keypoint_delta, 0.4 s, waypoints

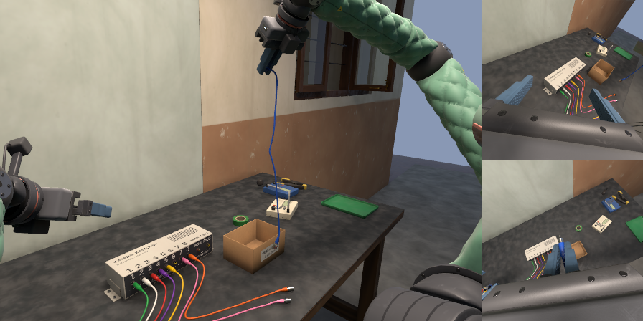R 58 -23 796, -36 75 55, 84 0 55, 9. L -306 242 529, 11 50 86, 99 -2 -12, 110. Camera 545, 0 26 97, 100 -1 0

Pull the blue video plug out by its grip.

R477482605532508512520508496 L501499500
